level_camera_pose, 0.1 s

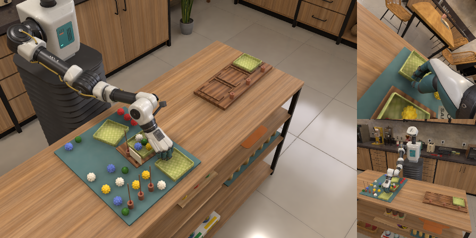R -58 1063 857, 0 100 0, 73 0 -68, 0, tips 15 40 125, 24 54 125, 6 54 125, -10 40 65, -22 39 59. Base. Camera 1095, 0 71 71, 100 0 0
R485766464500600500573500432000t500500500i500500500m500500500r500500500l500500500 B500500500

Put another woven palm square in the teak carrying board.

R485762464500600500573500432000t501515495i499495498m499494498r500500497l501501497
